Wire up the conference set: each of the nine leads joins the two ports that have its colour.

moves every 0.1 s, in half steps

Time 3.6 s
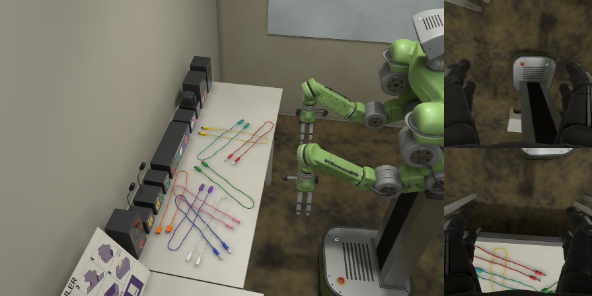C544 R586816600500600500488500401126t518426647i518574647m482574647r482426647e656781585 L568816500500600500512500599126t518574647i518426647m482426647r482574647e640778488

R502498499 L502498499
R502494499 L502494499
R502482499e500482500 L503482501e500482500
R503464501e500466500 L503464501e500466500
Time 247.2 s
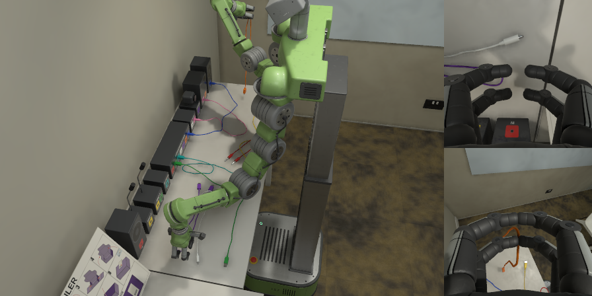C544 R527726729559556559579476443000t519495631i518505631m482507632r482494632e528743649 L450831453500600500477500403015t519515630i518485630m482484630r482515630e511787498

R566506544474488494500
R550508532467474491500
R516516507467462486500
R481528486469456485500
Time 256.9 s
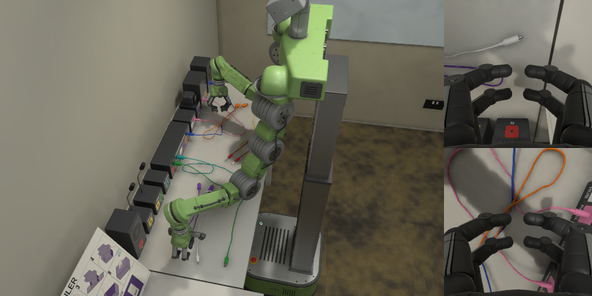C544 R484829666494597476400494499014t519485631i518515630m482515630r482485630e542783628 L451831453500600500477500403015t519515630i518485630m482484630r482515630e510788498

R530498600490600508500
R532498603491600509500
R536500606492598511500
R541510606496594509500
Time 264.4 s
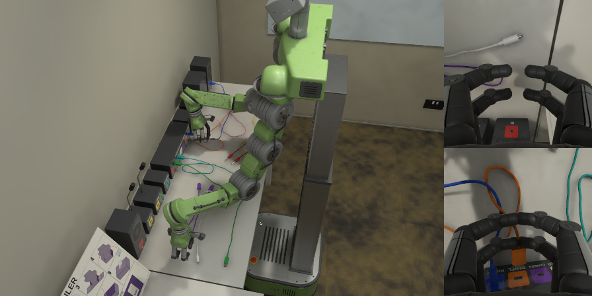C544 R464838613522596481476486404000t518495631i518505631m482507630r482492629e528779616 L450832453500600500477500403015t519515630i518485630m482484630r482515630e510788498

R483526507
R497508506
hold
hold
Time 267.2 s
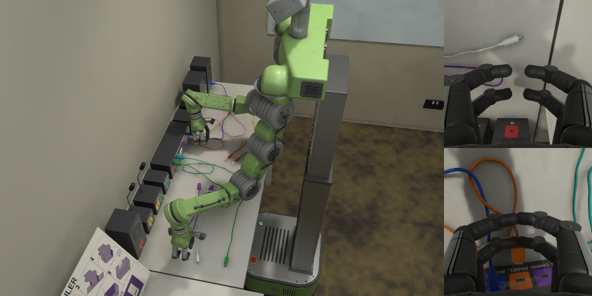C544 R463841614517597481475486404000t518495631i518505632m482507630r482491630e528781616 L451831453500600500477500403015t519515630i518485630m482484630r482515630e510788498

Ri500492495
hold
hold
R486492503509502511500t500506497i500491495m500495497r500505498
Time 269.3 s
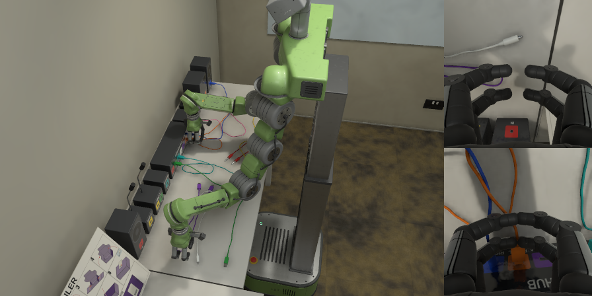C544 R456840615507599491475493404000t518495631i518505632m482507630r482491630e528782615 L450832453500600500477500403015t519515630i518485630m482484630r482515630e510788498

R529500495i500478483r500519487
R534500495t500515489i500477482m500481486
R534498495m500480485r500520486
R521498497t500515488i500476480r500521485
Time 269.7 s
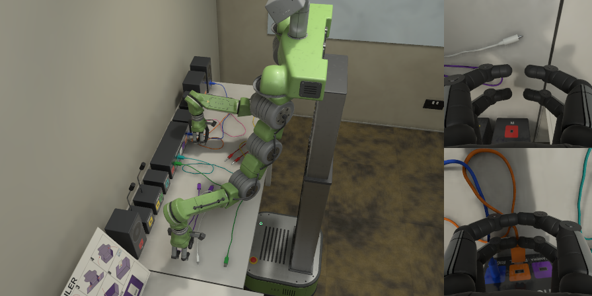C544 R461840614507599491475493404000t518495631i518505632m482507630r482491630e534784615 L450831453500600500477500403015t519515630i518485630m482484630r482515630e510788498

R507500501t500516488i500475480m500479484
Ri500475479m500478483r500522484
Rt501517487i500474478r500522483
Rm500477482r500523483
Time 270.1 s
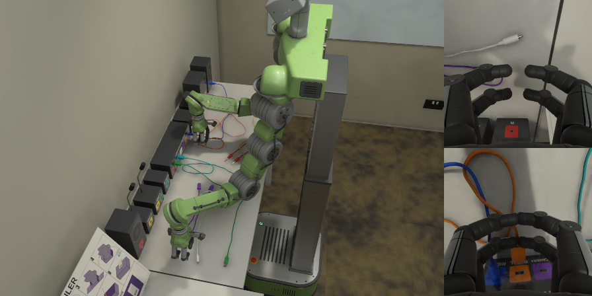C544 R462841614508599491475493404000t518495631i518505631m482507630r482491630e534784614 L450832453500600500477500403015t519515630i518485630m482484630r482515630e510788498

hold
R499498503
R482496505501500497500
R470496508500500496500
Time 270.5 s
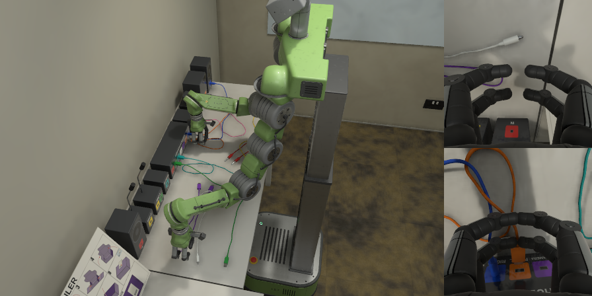C544 R459840614509599491475494404000t519495631i518505631m482507630r482491630e532783615 L451831453500600500477500403015t519515630i518485630m482484630r482515630e510788498

R474500507500500496500
R484504504
R490506503
R493504504
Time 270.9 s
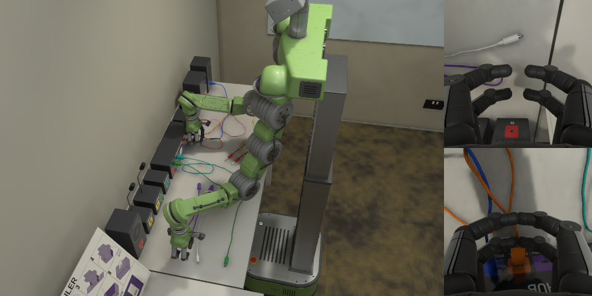C544 R455841615511599491474494404000t519495631i518505631m482507630r482491630e526781615 L450832453500600500477500403015t519515630i518485630m482484630r482515630e510788498

R493500504
R491496505
R487496505
R485496506
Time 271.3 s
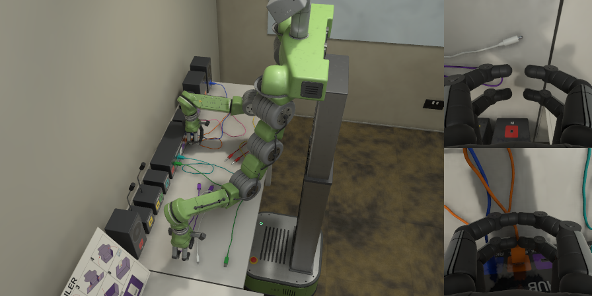C544 R455841615511599491474494404000t519495631i518505631m482507630r482491630e524781616 L451831452500600500477500403015t519515630i518485630m482484630r482515630e510788498

hold
hold
hold
hold
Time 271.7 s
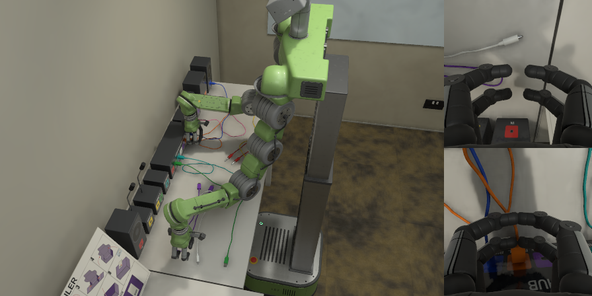C544 R454841616511599491474494404000t519495631i518505631m482507630r482491630e523781616 L450831453500600500477500403015t519515630i518485630m482484630r482515630e510788498

hold
R490496506
R483496507
R477492508
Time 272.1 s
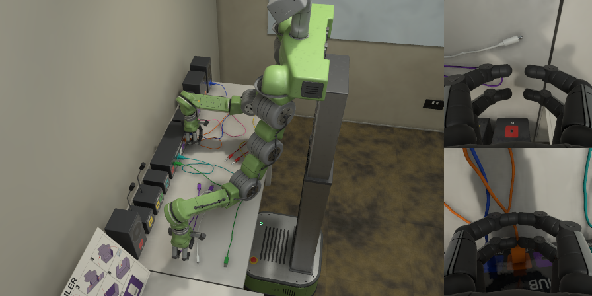C544 R453841616511599491474494404000t519495631i518505631m482507630r482491630e523780616 L451831453500600500477500403015t519515630i518485630m482484630r482515630e510788498

R473492508
R473492508
R475494509
R482496508
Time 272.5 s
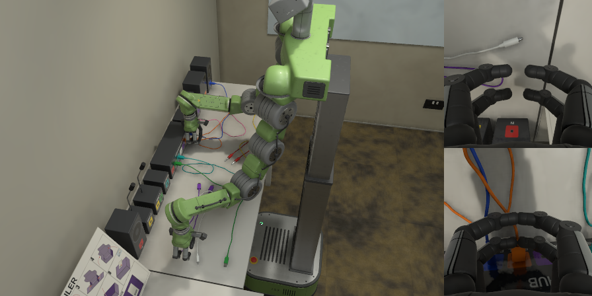C544 R453841616511599491474494404000t519495631i518505631m482507630r482491630e522780616 L452831452499600500477500403015t519515630i518485630m482484630r482515630e510788498

R490498506
R493500504
R497500504
hold
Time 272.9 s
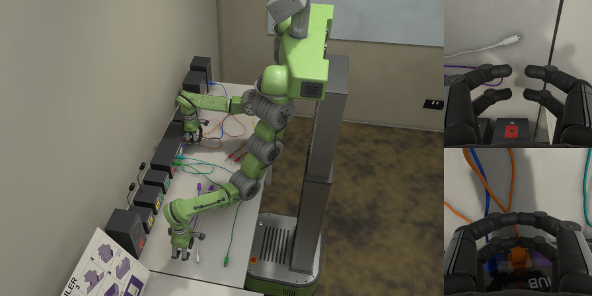C544 R453841616510599491474494404000t519495631i518505631m482507630r482491630e523781616 L451831453500600500477500403015t519515630i518485630m482484630r482515630e510788498

R497498502
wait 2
Rt499514488i500477481m500480484r500520485
Rt499502495i500492491m500493493r500508493
Rt500488500i500511498m500510499r500492499
Rt500483501i500518500m500516501r500487501
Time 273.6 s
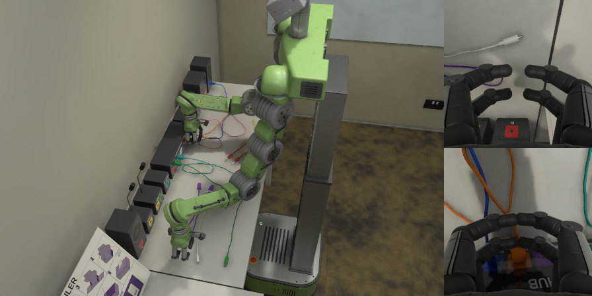C544 R453841616511599491474494404000t518493629i518505629m482508629r482491628e523781616 L450831453500600500477500403015t519515630i518485630m482484630r482515630e510788498

R497498504m500518502r500485502
Rt500490501m500516502r500485503
Rt500495500m500506501r500486503
Rt500498500m500500501r500486503
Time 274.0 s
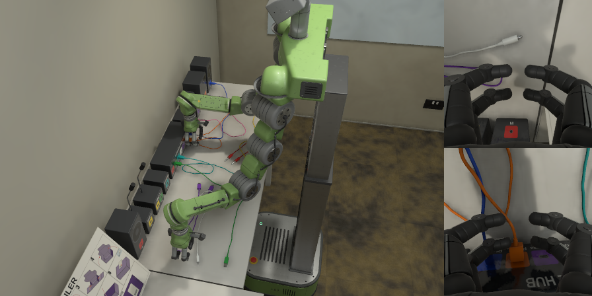C544 R453841615510599491474494404029t518477631i518522631m482525631r482482629e523781615 L451832452500600500477500403015t519515630i518485630m482484630r482515630e510788498

Rt500501500m500497500r500487503
Rt500501500r500487503
Rt500501500r500488503
hold
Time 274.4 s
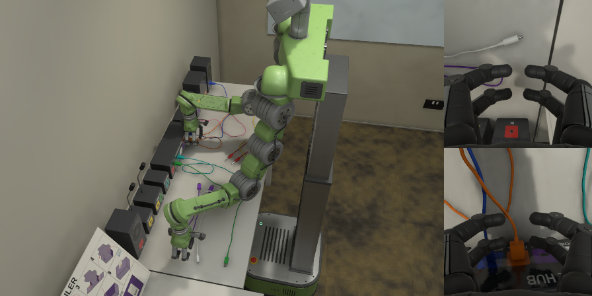C544 R453840616510599492474494404029t518477631i518522631m482523631r482475630e523780616 L451831453500600500477500403015t519515630i518485630m482484630r482515630e510788498

R506490503r500493503
R513464502
R527448515497512499500r500501501
R549450539499532498500r500507499
